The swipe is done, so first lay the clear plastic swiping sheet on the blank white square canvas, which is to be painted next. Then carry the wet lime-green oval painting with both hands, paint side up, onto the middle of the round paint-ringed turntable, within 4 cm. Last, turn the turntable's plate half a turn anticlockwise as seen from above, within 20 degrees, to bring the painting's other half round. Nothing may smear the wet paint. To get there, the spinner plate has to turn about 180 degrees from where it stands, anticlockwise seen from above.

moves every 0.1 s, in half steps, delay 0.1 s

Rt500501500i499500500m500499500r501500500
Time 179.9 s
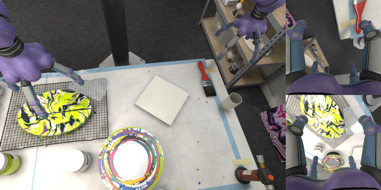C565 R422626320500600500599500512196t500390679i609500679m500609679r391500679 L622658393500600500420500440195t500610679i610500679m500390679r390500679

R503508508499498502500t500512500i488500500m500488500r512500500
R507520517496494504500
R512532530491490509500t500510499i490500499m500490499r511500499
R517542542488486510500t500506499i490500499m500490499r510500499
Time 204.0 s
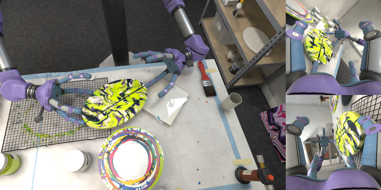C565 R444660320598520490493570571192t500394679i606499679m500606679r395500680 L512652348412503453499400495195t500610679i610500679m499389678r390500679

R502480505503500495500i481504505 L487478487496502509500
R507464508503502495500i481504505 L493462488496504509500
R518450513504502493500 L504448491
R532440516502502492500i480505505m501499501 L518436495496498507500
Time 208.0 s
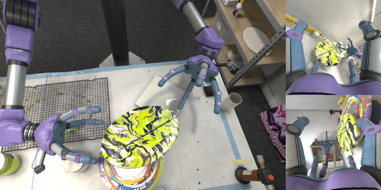C565 R463644278599513493495570571191t500394679i602501680m500605679r395500679 L547635313453503412502400495195t500610679i610500679m499393680r390500679

hold
hold
hold
hold
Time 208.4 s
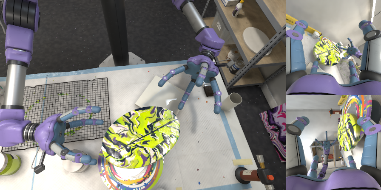C565 R462644278599513493496570571191t500394679i605501679m500605679r395500679 L546635313453503412502400496195t500610679i610500679m500390679r390500679

R505476503511502492500t500505500i497499500m500497500r502500499 L511492519499502502500
R510450507522504482500t500514500i488499500m500488500r510500499 L520484541497502501500
R519436521537504476500r511500500 L527478563496502500500
R530436535548502470500t500508500i489500500m500489500r511500500 L529474572495504502500
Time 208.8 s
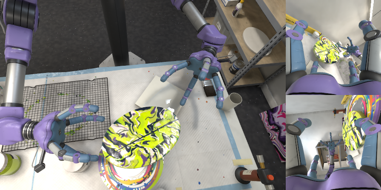C565 R464637279600506493502562579173t500404679i596500679m500597679r402500679 L549633319452502412502400496195t500610679i610500679m500390679r390500679

R539450546556498468500t500504500i489500500m500489500r512500500 L532468580
R547470554563496467500t500504500i489500500m500489500r511500500 L531464587
R549488558568496467500t500505500i489500500m500489500r511500500 L527462589
R550498561567494468500t500507500i489500500m500489500r512500500 L524462592500500500500
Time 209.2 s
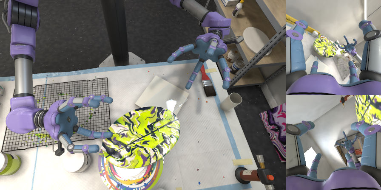C565 R473627289599486492511521597152t500412679i583500679m500584679r416500679 L556626337451501413503400498195t500610679i610500679m500390679r390500679

R550502561568492471500t500508500i489500500m500489500r512500500 L521462593
R552504562568492471500t500509500i496500500m500496500r505500500 L519462592502500501500
R550506561568490471500t500509500i496500500m500495500r504500500 L516466580503500499500
R548508560568488471500t500509500m500497500 L510472561
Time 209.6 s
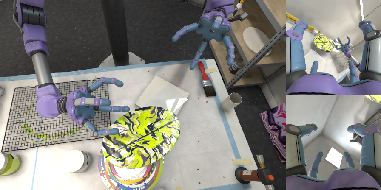C565 R484627301594470486505469595132t500422679i573500679m500573679r427500679 L561618356452503412502400496195t500610679i610500679m500390679r390500679

R546508561567488473500t500501500i490500499m500491499r510500499 L505482536500500500500
R546510561567488473500t500501500i499500500m500499500r501500500 L502492514
R544512560567486473500t500502500
R540514558565486472500
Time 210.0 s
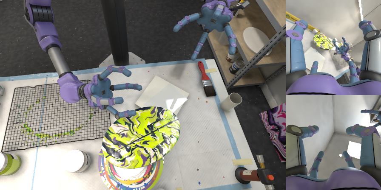C565 R494628314589460476486428567122t500427679i568500679m500568679r432500679 L562615363453503412502400495195t500610679i610500679m500390679r390500679

R536514558566488470500
R532514556566490470500
R531514555564490469500
R529516554565492468500
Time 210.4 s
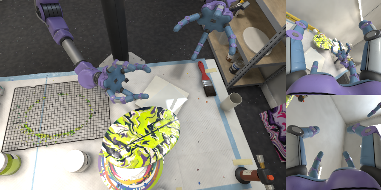C565 R502631325582456462463410524122t500429679i570500679m500570679r430500679 L562615363453503412502400495195t500610679i610500679m500390679r390500679

R524518550565494468500
R522520546563496467500
R518524540562498464500
R519526534563500462500
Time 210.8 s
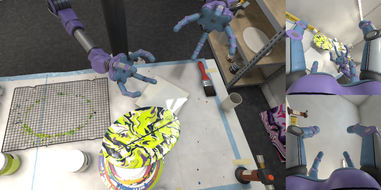C565 R506635335572459444440422480122t500429679i570500679m500570679r430500679 L562615363453503412502400495195t500610679i610500679m500390679r390500679

R517530524562502461500
R521532512560504460500
R529530490559502458500
R541530467559500458500
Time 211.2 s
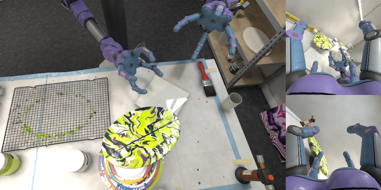C565 R510642339559469426421460454122t500429679i570500679m500570679r429500679 L562615363453503412502400495195t500610679i610500679m500390679r390500679

R547524454550500462500
R546516456538500472500
R531508469523498485500
hold
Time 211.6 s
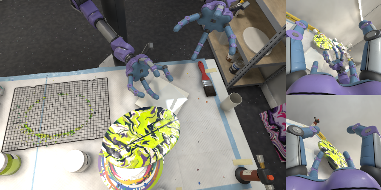C565 R519647329553480418416498446122t500429679i570500679m500570679r429500679 L562615363453503412502400495195t500610679i610500679m500390679r390500679

R501502498502500501500
hold
R500500500500500500500
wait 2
R496502494
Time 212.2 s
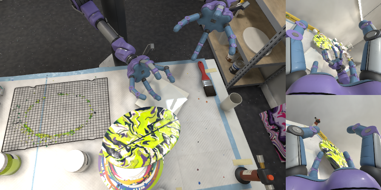C565 R520647328553482418416500446122t500429679i570500679m500570679r429500679 L562615363453503412502400495195t500610679i610500679m500390679r390500679

R492504485
R488506474
R486506466
R484504461
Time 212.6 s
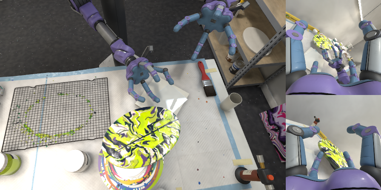C565 R519648325554482418416500446122t500429679i570500679m500570679r429500679 L562615363453503412502400495195t500610679i610500679m500390679r390500679

R484502461
R483500462r500501500
R481500462
R484502465r500502500
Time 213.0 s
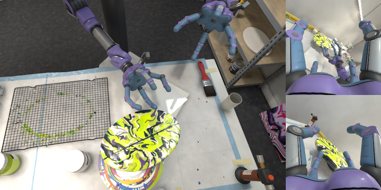C565 R515648317554482418416500445122t500429679i570500679m500570679r430499679 L562615363453503412502400495195t500610679i610500679m500390679r390500679

R487500473
R492500485r500502500
R496500494r500502500
hold
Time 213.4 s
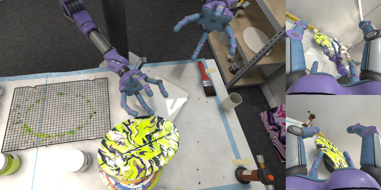C565 R512649311554482418416500445122t500429679i570500679m500570679r430500679 L562615363453503412502400495195t500610679i610500679m500390679r390500679

hold
Rr500499500
hold
hold
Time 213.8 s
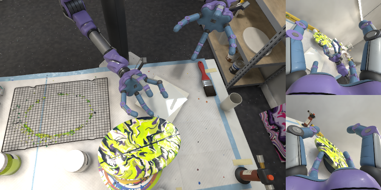C565 R512649311554482418416500446122t500429679i570500679m500570679r430501679 L562615363453503412502400495195t500610679i610500679m500390679r390500679

hold
R517500502
R537500503
R560500496
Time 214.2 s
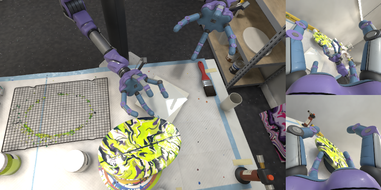C565 R513649311554482418416500446122t500429679i570500679m500570679r430500679 L562615363453503412502400495195t500610679i610500679m500390679r390500679

R578500487
R577500476
R562500470
R534500472
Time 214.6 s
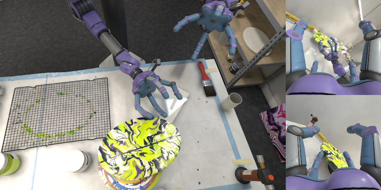C565 R528649309553481417416500446122t500429679i570500679m500570679r430500679 L562615363453503412502400495195t500610679i610500679m500390679r390500679

R512500477
R490500484
R480500490
R472500497
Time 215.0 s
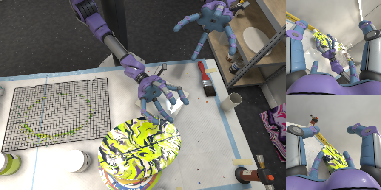C565 R531649303553482418416500446122t500429679i570500679m500570679r430499679 L562615363453503412502400495195t500610679i610500679m500390679r390500679

R467500504
R462500508
R460500509
R461500507
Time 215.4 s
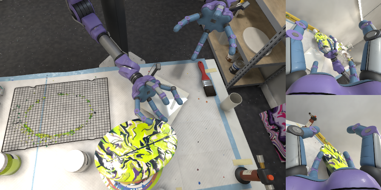C565 R525649304554482418416500445122t500429679i570500679m500570679r430499679 L562615363453503412502400495195t500610679i610500679m500390679r390500679

R459500506r500502500
R460500505
R462500501
R465500494r499502500
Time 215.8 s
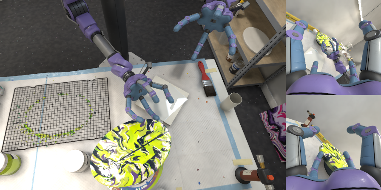C565 R516649306554482418416500445122t500429679i570500679m500570679r430500679 L562615363452503412502400495195t500610679i610500679m500390679r390500679

R470500489
R477500484
R487500482
R494500486r499501500
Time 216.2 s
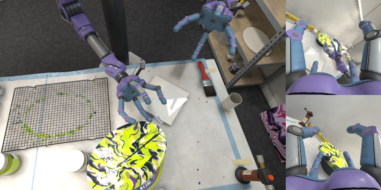C565 R510649304554482418416500445122t500429679i570500679m500570679r430500679 L562615363453503412502400495195t500610679i610500679m500390679r390500679

hold
hold
hold
R513508513r500499500
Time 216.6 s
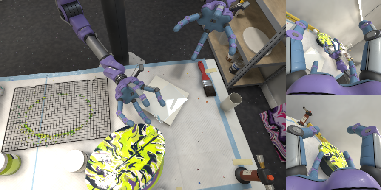C565 R509648302554482418416500446122t500429679i570500679m500570679r429501679 L562615363453503412502400495195t500610679i610500679m500390679r390500679

R526516520500504500500
R538526503504512502500
R546532476507522504500
R537522456509526504500
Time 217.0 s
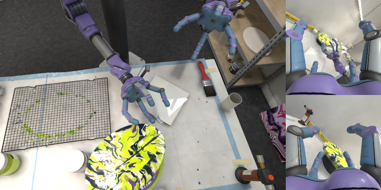C565 R515653303549483414413500451122t500429679i570500679m500570679r429500679 L562615363453503412502400495195t500610679i610500679m500390679r390500679

R523508449511528505500
R517500448511530505500
R524498452513532504500
R528498456514534503500
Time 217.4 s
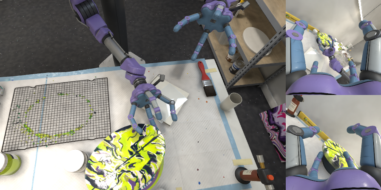C565 R519655292530490405405500470122t500429679i570500679m500570679r429500679 L562615363453503412502400495195t500610679i610500679m500390679r390500679

R532498462514534503500
R531500464514534503500
R528498462514534503500
R520496465513530500500
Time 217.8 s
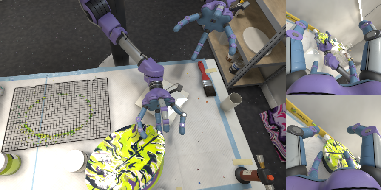C565 R525655283506500400400500494122t500429679i570500679m500570679r429500679 L562615363453503412502400495195t500610679i610500679m500390679r390500679

R512496470512526499500
R508498475509522500500
R503496477507518499500
R488496479
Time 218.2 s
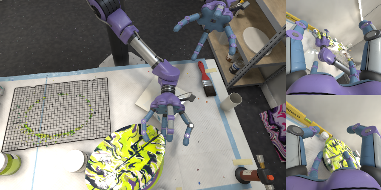C565 R526654277488506401401500512122t500429679i570500679m500570679r429500679 L562615363453503412502400495195t500610679i610500679m500390679r390500679

R482500482
R487502491
hold
hold
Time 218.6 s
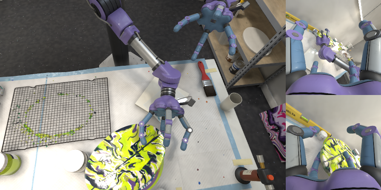C565 R524654274486508401401500514122t500429679i570500679m500570679r429499679 L562615363453503412502400495195t500610679i610500679m500390679r390500679

hold
Rr501501500
hold
R495502511499498502500
R488502525497496501500
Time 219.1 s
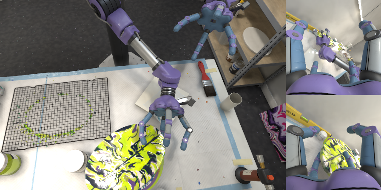C565 R524654274486508401401500514122t500429679i570500679m500570679r429499679 L562615363453503412502400495195t500610679i610500679m500390679r390500679

R478502540496494500500r502501500
R470500547493492501500r501500500
R461502552491490500500
R452500552491490500500r501501500
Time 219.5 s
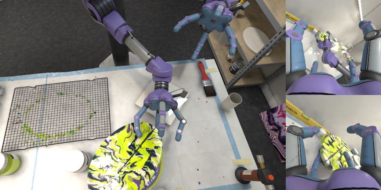C565 R519654283491505401400500509122t500429679i570500679m500570679r429500679 L562615363452503412502400495195t500610679i610500679m500390679r390500679

R443500548490490502500
R438500540490490502500
R435500532493490501500
R430500523493492501500
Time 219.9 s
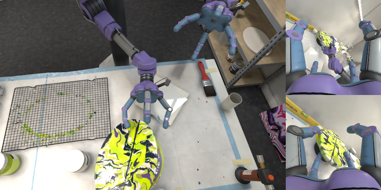C565 R507654293499500400400500501122t500429679i570500679m500570679r429500679 L562615363452503412502400495195t500610679i610500679m500390679r390500679

R428500515493492501500
R427500508494492499500
R427500499494492499500
R428500489494492499500r502500500
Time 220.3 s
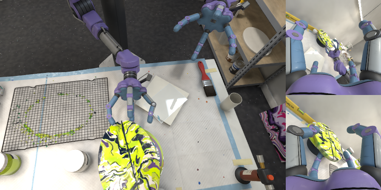C565 R492654297505497400400500495122t500429679i570500679m500570679r429501679 L562615363452503412502400495195t500610679i610500679m500390679r390500679

R429500481496494500500
R431500472497494501500
R435500465497494501500
R439500456498494499500r503499500
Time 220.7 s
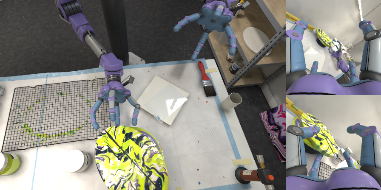C565 R477655292511494401401500489122t500429679i570500679m500570679r429501679 L562615363452503412502400495195t500610679i610500679m500390679r390500679

R446500451498494499500
R452498445498494499500
R459498439500496500500
R468500435500496500500r503499500
